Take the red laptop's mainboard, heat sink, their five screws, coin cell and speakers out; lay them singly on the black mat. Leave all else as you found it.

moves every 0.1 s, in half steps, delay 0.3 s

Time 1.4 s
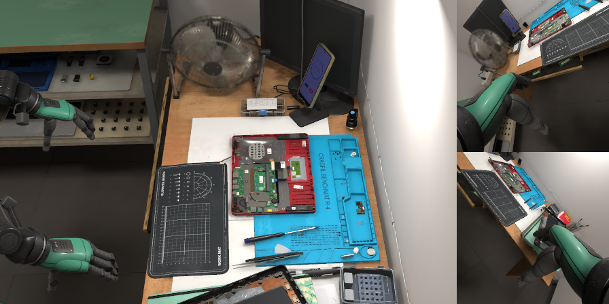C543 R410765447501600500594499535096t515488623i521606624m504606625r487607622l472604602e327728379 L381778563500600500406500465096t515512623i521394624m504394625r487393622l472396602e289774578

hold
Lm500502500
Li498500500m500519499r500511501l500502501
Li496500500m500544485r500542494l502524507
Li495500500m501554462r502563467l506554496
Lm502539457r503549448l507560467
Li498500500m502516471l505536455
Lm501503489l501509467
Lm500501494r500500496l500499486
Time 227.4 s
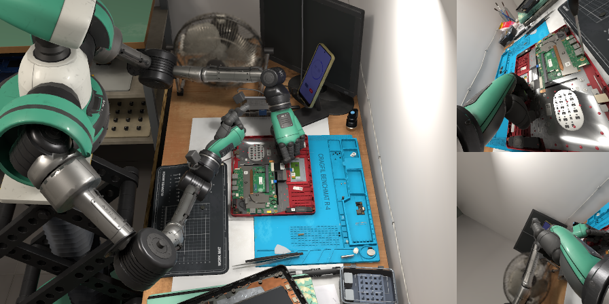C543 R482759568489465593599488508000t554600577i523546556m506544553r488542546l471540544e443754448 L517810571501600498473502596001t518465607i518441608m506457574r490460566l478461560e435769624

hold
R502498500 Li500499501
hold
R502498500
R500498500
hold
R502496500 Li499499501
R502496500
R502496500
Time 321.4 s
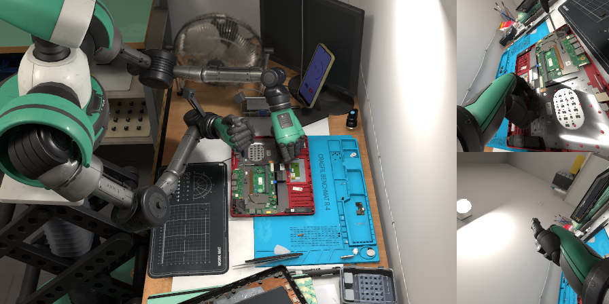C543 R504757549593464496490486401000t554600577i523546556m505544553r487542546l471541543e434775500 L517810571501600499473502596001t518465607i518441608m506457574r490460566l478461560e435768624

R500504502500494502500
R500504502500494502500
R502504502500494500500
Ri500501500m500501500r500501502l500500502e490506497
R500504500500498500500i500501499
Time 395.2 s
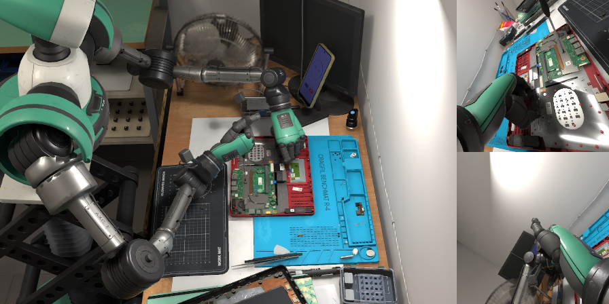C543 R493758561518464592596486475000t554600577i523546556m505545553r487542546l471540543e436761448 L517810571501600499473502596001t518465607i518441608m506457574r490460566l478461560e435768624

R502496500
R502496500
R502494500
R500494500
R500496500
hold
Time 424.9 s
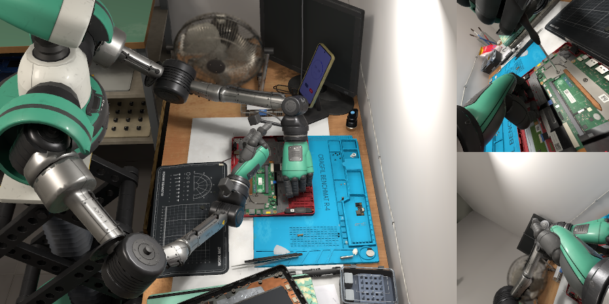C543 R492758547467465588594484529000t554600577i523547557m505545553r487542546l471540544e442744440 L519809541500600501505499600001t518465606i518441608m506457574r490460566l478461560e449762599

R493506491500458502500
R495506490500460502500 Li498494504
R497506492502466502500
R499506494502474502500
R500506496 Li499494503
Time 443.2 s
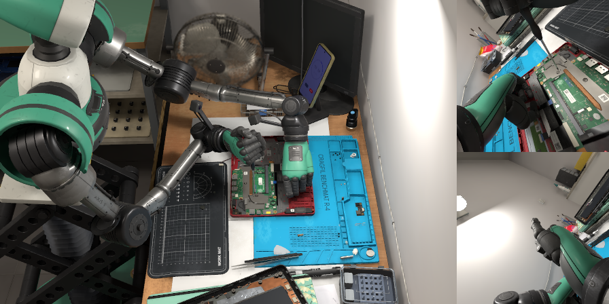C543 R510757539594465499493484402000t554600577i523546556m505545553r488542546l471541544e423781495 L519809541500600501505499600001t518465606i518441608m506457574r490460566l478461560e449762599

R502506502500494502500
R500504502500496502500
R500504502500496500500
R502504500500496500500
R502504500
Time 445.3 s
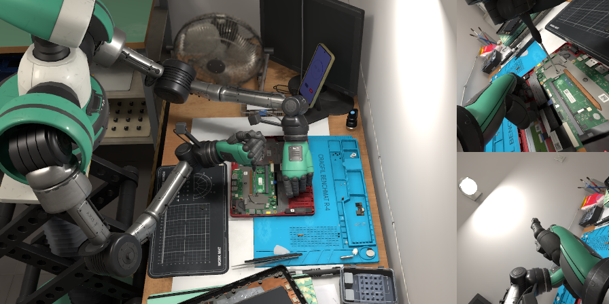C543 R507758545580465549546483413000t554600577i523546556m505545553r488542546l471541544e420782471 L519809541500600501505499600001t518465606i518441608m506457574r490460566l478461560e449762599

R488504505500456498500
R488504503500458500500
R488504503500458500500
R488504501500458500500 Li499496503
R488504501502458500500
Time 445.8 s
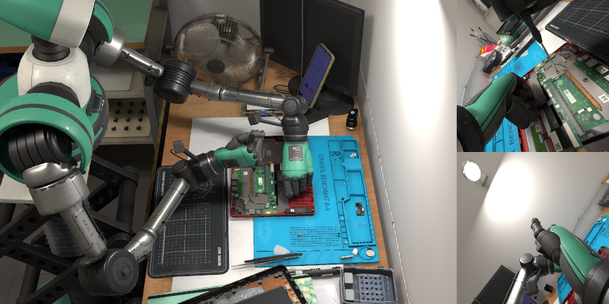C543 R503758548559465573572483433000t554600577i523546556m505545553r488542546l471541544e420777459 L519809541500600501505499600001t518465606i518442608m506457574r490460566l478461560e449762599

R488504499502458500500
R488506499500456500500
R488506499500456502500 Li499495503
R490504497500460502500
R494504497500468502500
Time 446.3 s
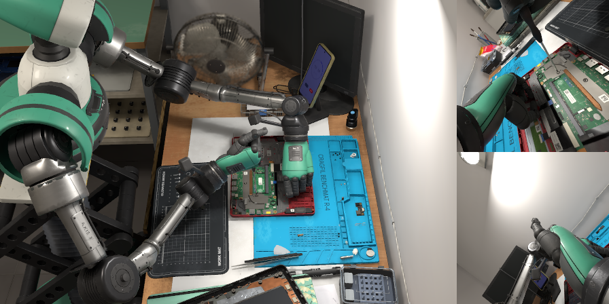C543 R499758548530465589591482462000t554600577i523546556m505545553r488542546l471541544e423769446 L519809541500600501505499600001t518465606i518442608m506457574r490460566l478461560e449762599

R496504496500478500500
hold
hold
hold
hold
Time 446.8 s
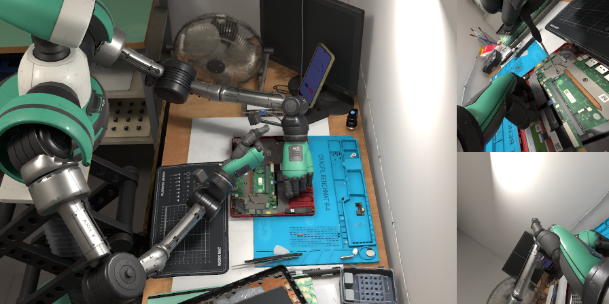C543 R495758548505465594598482488000t554600577i523546556m505545553r488542546l471541544e428760440 L519809541500600501505499600001t518465606i518441608m506457574r490460566l478461560e449762599

hold
R502504500
hold
R502504500500498502500 Li498496503
R500504500500490502500
R496504498500480502500
R493504495502470502500
R491504493502464502500
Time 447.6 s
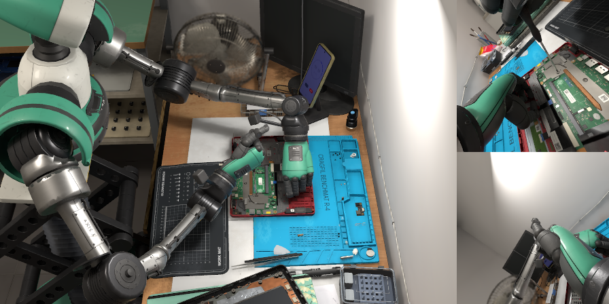C543 R495758548502466594598482491000t554600577i523546556m505545553r488542546l471541544e429758439 L519809541500600501505499600001t518465606i518441608m506457574r490460566l478461560e449762599

R491506493500460500500
R491506493500458500500
R493504491500456502500
R493504491500456502500
R495504490500458502500
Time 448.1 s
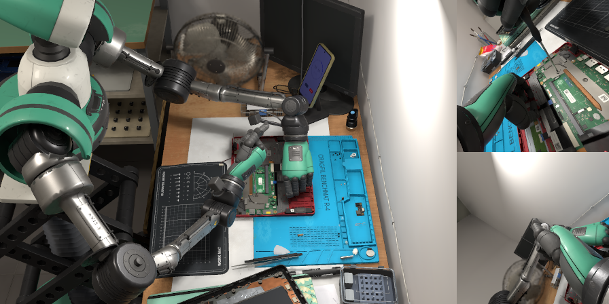C543 R491758547474466590596482521000t554600577i523546556m505545553r488542546l471541544e437749438 L519809541500600501505499600001t518465606i518441608m506457574r490460566l478461560e449762599

R495506490500458502500
R495504488500458502500
R495504488500458500500
R495504488500456500500
R497504488500456502500
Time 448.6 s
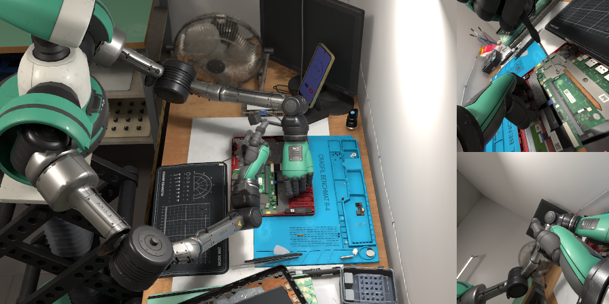C543 R488758544444466575583483553000t554600577i523546556m505545553r488542546l471541544e445743442 L519809541500600501505499600001t518465606i518441608m506457574r490460566l478461560e449762599

R499504488500458502500
R499504488500458502500
R499504486500458502500
R501504486500456502500
R501504488500456502500
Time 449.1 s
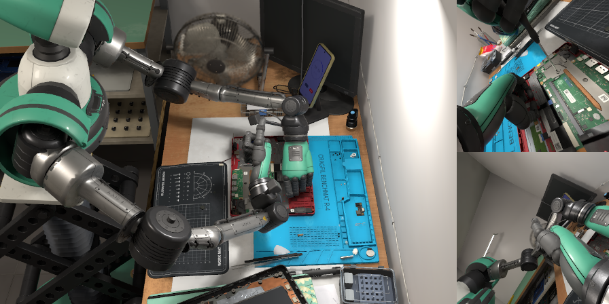C543 R486758539421466551558483579000t554600577i523546556m505545553r488542546l471541544e454740451 L519809541500600501505499600001t518465606i518441608m506457574r490460566l478461560e449762599

R501504490500460502500
R501504490500466502500
R503504492500476502500
R502504496500486502500
Li499496502
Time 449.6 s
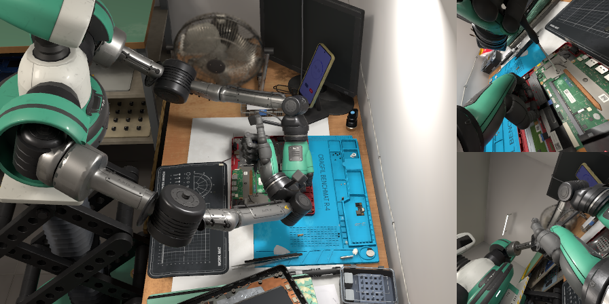C543 R486758536409466524531483593000t554600577i523546556m505545553r488542546l471541544e459741463 L519809541500600501505499600001t518465606i518441608m506457574r490460566l478461560e449762599

hold
R502504500
R502498500500500500500
R502492500500500502500 Li499496503
R502490502500502502500
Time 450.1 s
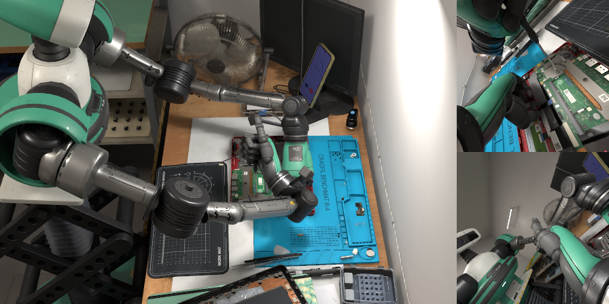C543 R486758534407467517523483596000t554600577i523546556m505545553r488542546l471541544e461742469 L519810541500600501505499600001t518465606i518441607m506457574r490460566l478461560e449762599

R500492504500510502500 L498512502i499499502
R501496508500522502500 Lt500497499i500502500m500500498r500500499l501499499
R503500514500540502500 Lt501494497i501505498m500500497r500500497l501500497
R504500520500556502500 Lm500500497l501500497
R506498523500572502500 Lm500500497r500500497l501500497
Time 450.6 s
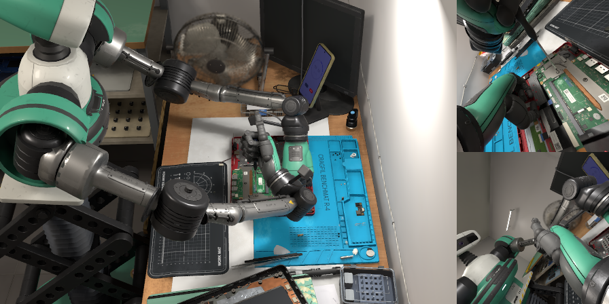C543 R486756535408466521528483595000t554600577i523546556m505545553r488542546l471541543e460741467 L519810541500600501505499600001t518465606i518441607m506457574r490460566l478461560e449762599

R511498527498584500500 L498508502t500500501i500500501m500500497r500500497l501499497
R515500527498590500500 L498510502t499506503i499495504m500500502r500500502l500500502
R517500524500590502500e425534437 Lm500499503r500500502l500500502
R520500520500590502500e423552457 Lt499506503i498494505m500499503r500500502l500501503
R522500518500590502500e418574480 L500512502t499506503i498493505m500500502r500500502l500500502
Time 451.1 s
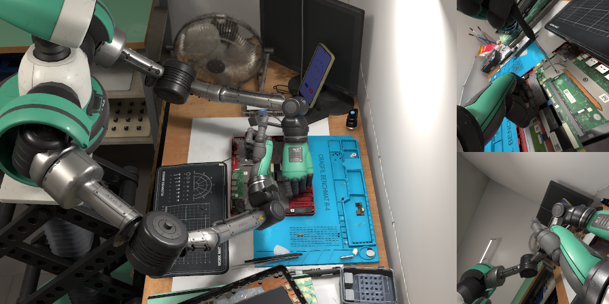C543 R489756544439465571579483559000t554600577i523546556m505545553r488542546l471541543e447743443 L519810541500600501505499600000t518460604i519445605m506457570r490460562l479461556e449762599

R523500512498588502500e414594505 Li498493505
R523498508500586502500e413604533 Lt500505503i498492505m500500502
R526500503500586502500 Li498492505m500500501
R530500501502590502500 L500512502t500504503i498491506
R530502495502592504500e437596613
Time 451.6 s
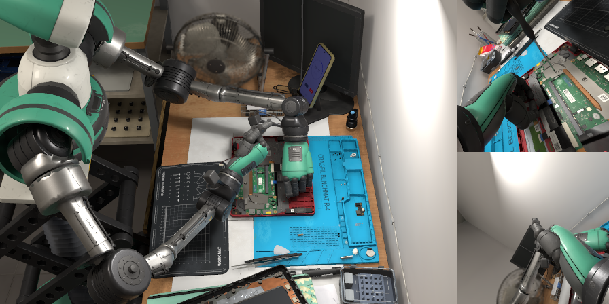C543 R496755548498464593598483495000t554600577i523546556m505545553r488542546l471541543e431756439 L519810541500600501505499600000t517464605i519444606m506457573r490460565l479461559e449762599

R529502489502594504500e454578627
R527504485500594504500e470560638 Li498492505
R524504483500594502500e485542648 L498512500i498491505
R520504480502594502500e499522649
R518502478502590502500e516504641 Lt501503502
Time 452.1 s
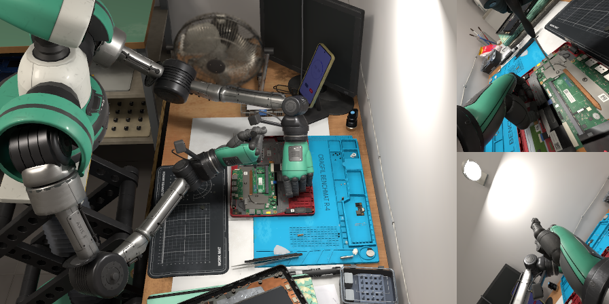C543 R506755546569464563562483423000t554600577i523546556m505545553r488542546l471541543e413783467 L519810541500600501505499600001t517465606i519442607m507456574r490460565l479461559e449762599

R512502481502580502500e537488611
R508500483502566502500e554476579 L500512500t501502501
R505500487502548502500e553474547
R503500490500532502500e543478526 Lt500501501
R502502496500512502500e526490503
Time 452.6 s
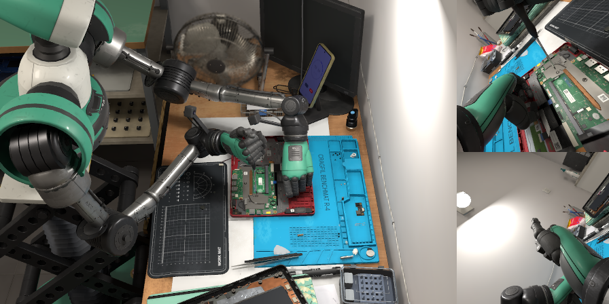C543 R510756539593464503497484401000t554600577i523546556m505545553r488542546l471541543e418783496 L519809541500600501505499600002t518466607i518441608m507456574r490460565l479461559e449762599

R502502502500496500500
R500506504500488500500 Li498494504
R500504504500486500500e498504478 Lt500499500
R500504502 L498510500
R502502502500496500500
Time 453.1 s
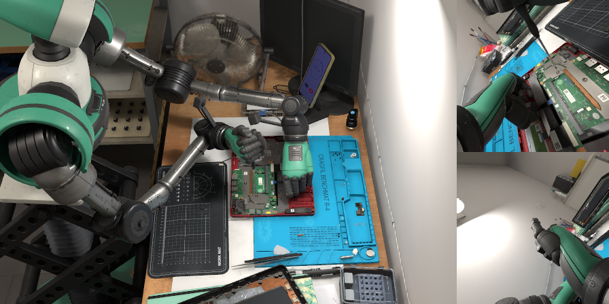C543 R510756538593464494488484402000t554600577i523546556m505545553r488542546l471541543e424781497 L519809541500600501505499600003t518466607i518440608m507456574r490460565l479461559e449762599

hold
R502500500 L500512500t500499499i499495504
hold
hold
R502504500500496500500 L498510500
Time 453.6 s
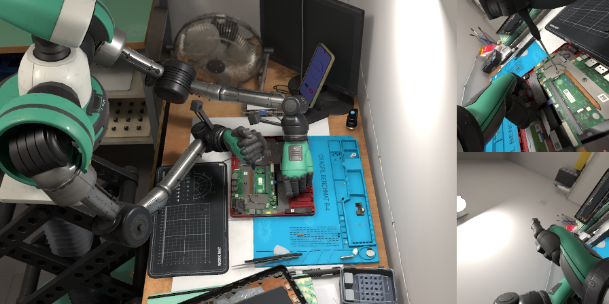C543 R510757539593464498492484402000t554600577i523546556m505545553r488542546l471541543e424781495 L519809541500600501505499600002t518465607i518440608m507456574r490460565l479461559e449762599

R502506502500494500500 Li498495504
R500506502500492500500 L498512500
R500504502500492500500
R500504502500494500500 Li499496503
R502504502500496500500
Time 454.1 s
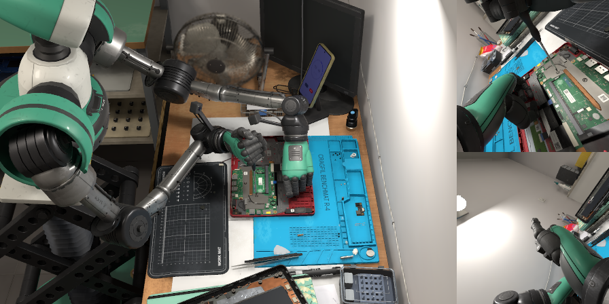C543 R510757539593464502496484401000t554600577i523546556m505545553r488542546l471541543e423782494 L519809541500600501505499600001t518465606i518441608m507456574r490460565l479461559e449762599

R502504502500496500500
R500504502500494500500
R500504500
hold
hold
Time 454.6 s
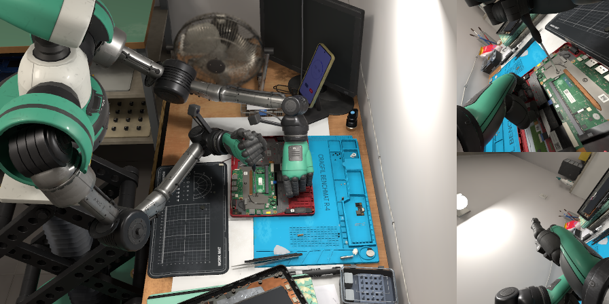C543 R510758540593464506500484401000t554600577i523546556m505545553r488542546l471541544e423782492 L519809541500600501505499600001t518465606i518441608m507456574r490460565l479461559e449762599

R502500500 Li499496503
R502494500502502500500
R502492498502508500500
R504494496500514500500
R504498496500518500500e516490520 Li499496503
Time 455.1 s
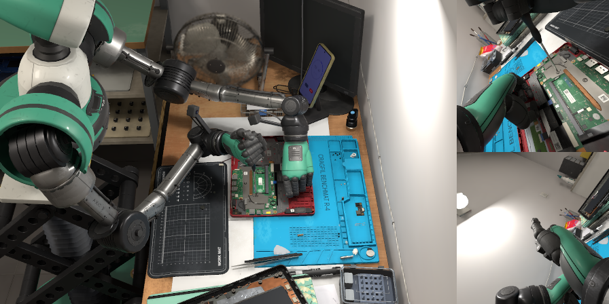C543 R510758540593464506501484401000t554600577i523546556m505545553r488542546l471541543e423782492 L519809541500600501505499600001t518465606i518441608m507456574r490460565l479461559e449762599

R502500498500516500500
R502500500500506500500 Li499497503
R502502500500496500500
R502502502500492500500
R500504502500492500500
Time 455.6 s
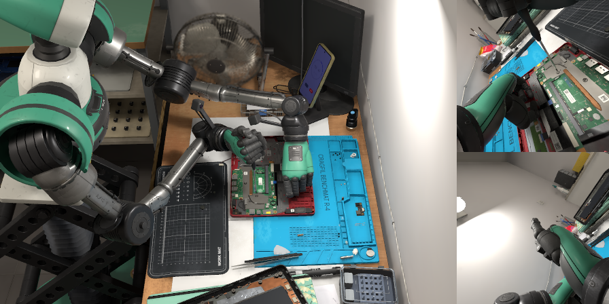C543 R510757539593464496490484402000t554600577i523546556m505545553r488542546l471541543e425781496 L519809541500600501505499600001t518465606i518441608m507456574r490460565l479461559e449762599

R500504502500492500500 L500510502
R500504502500492500500e502500484
R500504502500494502500
R500504502500494500500 L498512502
R502504502500494500500
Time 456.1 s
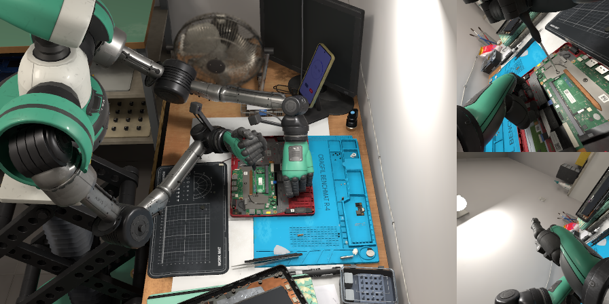C543 R510758539593464502497485401000t554600577i523546556m505545553r488542546l471541543e424781493 L519809541500600501505499600001t518465606i518441608m507456574r490460565l479461559e449762599

R502504502
hold
R500504500500498500500
hold
hold
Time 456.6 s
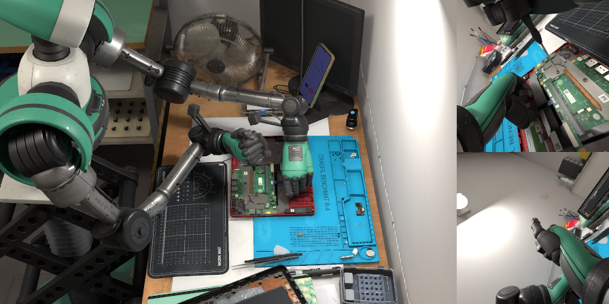C543 R510758540593464506500485401000t554600577i523546556m505545553r488542546l471541544e424781492 L519809541500600501505499600001t518465606i518441608m507456574r490460565l479461559e449762599

R502498500
R502494498500502500500
R504492496500508500500
R503494494500516500500
R503496494500518498500
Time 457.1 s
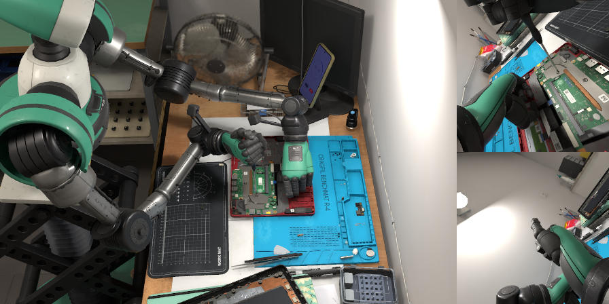C543 R510758540593465506501484401000t554600577i523546556m505545553r488542546l471541543e424781491 L519809541500600501505499600001t518465606i518441608m507456574r490460565l479461559e449762599

R502500496500514500500
R502500500500504500500
R502502500500496500500
R502504502500492500500
R500504502500492500500
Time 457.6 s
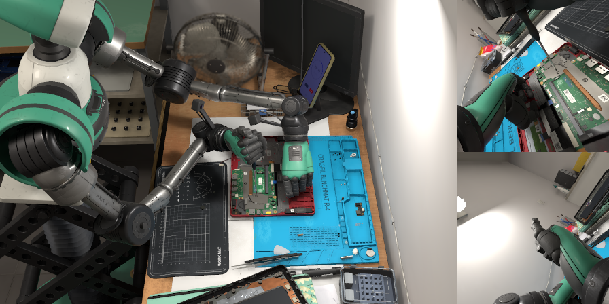C543 R510757538593464496490484402000t554600577i523546556m505545553r488542546l471541543e425780495 L519809541500600501505499600001t518465606i518441608m507456574r490460565l479461559e449762599

R500504504500492500500
R500504502500492500500
R500504502500494500500
R500504502500496500500
R500504502500496500500
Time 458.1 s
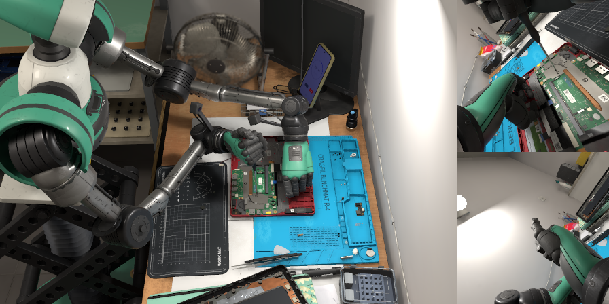C543 R510757539593464503497485401000t554600577i523546556m505545553r488542546l471541543e424781493 L519809541500600501505499600001t518465606i518441608m507456574r490460565l479461559e449762599

R500504502500494502500
hold
hold
hold
hold
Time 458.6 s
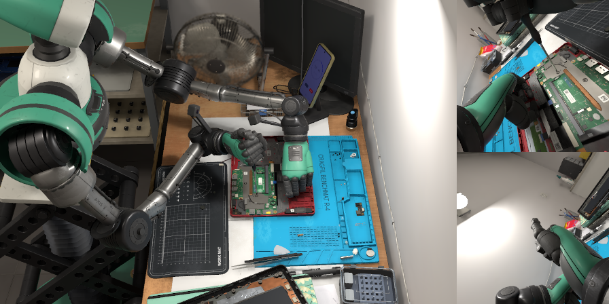C543 R510758540593465507501485401000t554600577i523546556m505545553r488542546l471541544e424782491 L519809541500600501505499600001t518465606i518441608m507456574r490460565l479461559e449762599

R504504500
R504504500500496500500 Li499497502
R502504502500488500500
R498504504500478498500
R495504507500468498500
R493504509500462498500
